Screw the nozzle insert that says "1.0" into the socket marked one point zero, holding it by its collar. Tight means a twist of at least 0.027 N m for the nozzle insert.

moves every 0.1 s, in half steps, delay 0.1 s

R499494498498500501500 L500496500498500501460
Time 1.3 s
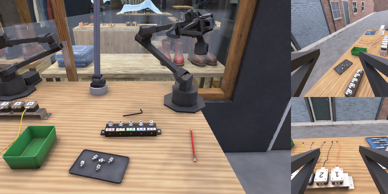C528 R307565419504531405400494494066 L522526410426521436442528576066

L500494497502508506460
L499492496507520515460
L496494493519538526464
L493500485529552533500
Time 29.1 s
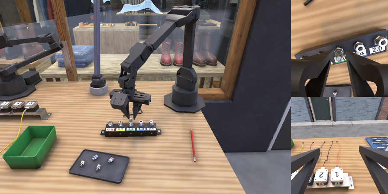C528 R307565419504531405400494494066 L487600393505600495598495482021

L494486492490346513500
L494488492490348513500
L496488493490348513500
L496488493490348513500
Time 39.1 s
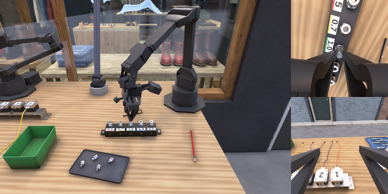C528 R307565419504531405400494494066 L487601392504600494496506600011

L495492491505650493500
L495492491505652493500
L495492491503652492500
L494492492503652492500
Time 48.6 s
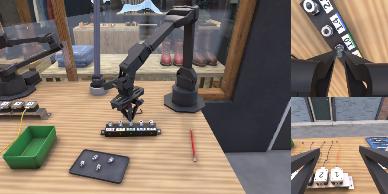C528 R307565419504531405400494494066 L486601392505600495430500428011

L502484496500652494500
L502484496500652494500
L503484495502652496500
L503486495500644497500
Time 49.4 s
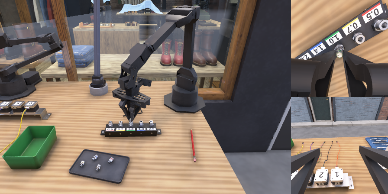C528 R307565419504531405400494494066 L487601392504600494425507566011

hold
hold
L499484496495500504510
hold
hold
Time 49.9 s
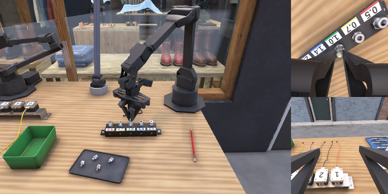C528 R307565419504531405400494494066 L487601392504600494426507566011

hold
hold
hold
L496484495494456505500
L495486494492412509500
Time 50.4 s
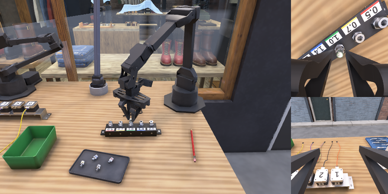C528 R307565419504531405400494494066 L487601392504600494423507564021

L493486495491376511500
L493486495491364511500
L492486494491362511500
L492486494492360512500
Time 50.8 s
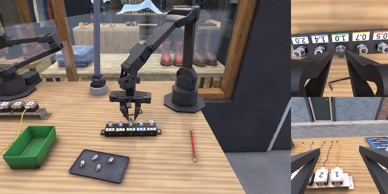C528 R307565419504531405400494494066 L487601392505600494400505497021

L491486492492360512500
L489488493492358512500
L491488492492358512500
L491490492492358512500
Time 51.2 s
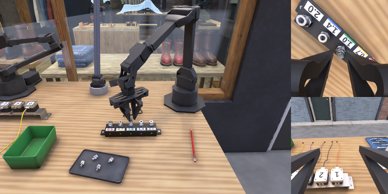C528 R307565419504531405400494494066 L486600392505600494432498427021

L491492492492360512500
L491492492493358511500
L491492492493358511500
L491492492495366512500
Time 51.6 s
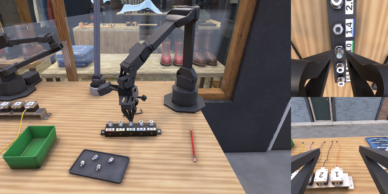C528 R307565419504531405400494494066 L486600392505600494494494400021

L491492492495402510500
hold
hold
hold
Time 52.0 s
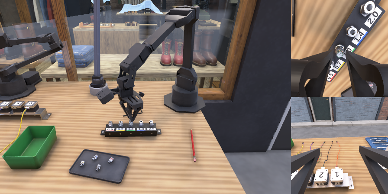C528 R307565419504531405400494494066 L486600391504600494545493411021

L496500495500496500500
L499508498502496499500
L499508498
L499504498
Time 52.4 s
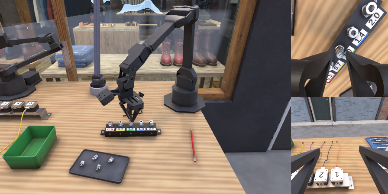C528 R307565419504531405400494494066 L486601391505600495546493411021

hold
hold
L497498497498500501479
hold
hold
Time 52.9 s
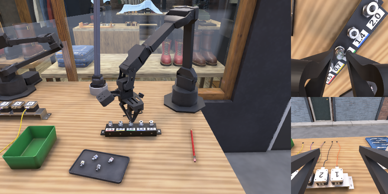C528 R307565419504531405400494494066 L486602392506600495546493411012

hold
hold
hold
L495488497498542501500
L490480495498584501500
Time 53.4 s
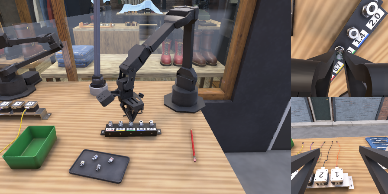C528 R307565419504531405400494494066 L486602391506600495543493410010

L490478498500622500500
L490478498499634498500
L490478501499638498500
L492478499499638498500
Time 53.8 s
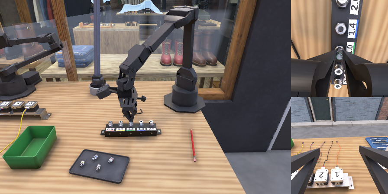C528 R307565419504531405400494494066 L486602392506600495475496403010

L492478499499638498500
L493478501499638498500
L494478500499636498500
L496478498500636497500
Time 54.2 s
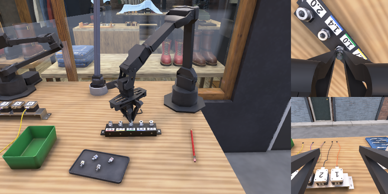C528 R307565419504531405400494494066 L486602392505600494415501448010

L496478498500636497500
L497478497500636497500
L499478498500636497500
L499478498500628497500
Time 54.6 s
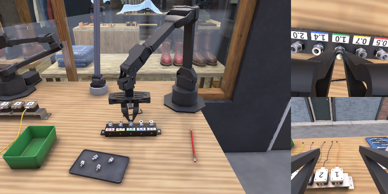C528 R307565419504531405400494494066 L486602392505600494402506521011

L499478498498594501500
hold
hold
hold
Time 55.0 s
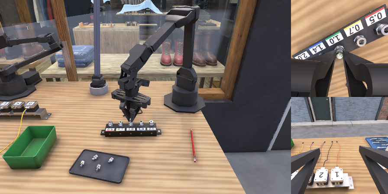C528 R307565419504531405400494494066 L486602392504600494418507557011

L496478495495504507513
hold
hold
hold
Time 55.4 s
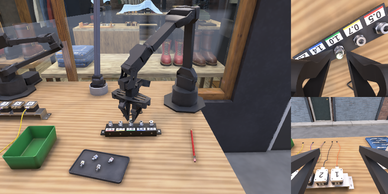C528 R307565419504531405400494494066 L486602392504600494419507559024

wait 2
L497464497492500509500
L497446497488500513500
L500420500480500520500
L502398506474500528540
L509390513466498534540
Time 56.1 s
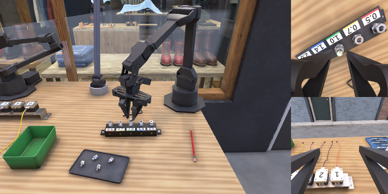C528 R307565419504531405400494494066 L487597392500600490419506558024

L518390521464498538538
L524406525467498536500
L525424526473498531500
L518446518481498521500
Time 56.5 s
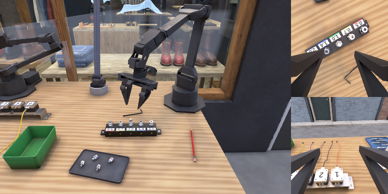C528 R307565419504531405400494494066 L489583395484596475418501557060

hold
hold
hold
hold
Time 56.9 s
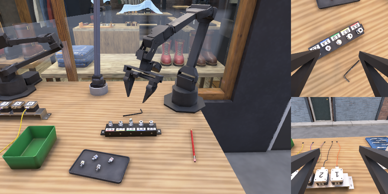C528 R307565419504531405400494494066 L491580397479593471417499556066

hold
hold
hold
hold
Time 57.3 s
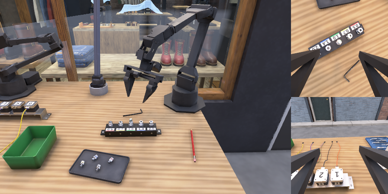C528 R307565419504531405400494494066 L491580397479593471417499556066

hold
hold
hold
hold
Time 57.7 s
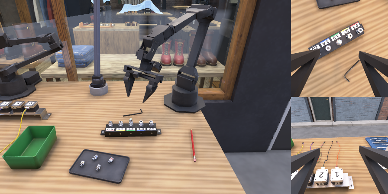C528 R307565419504531405400494494066 L491580397479593471417499556066

done
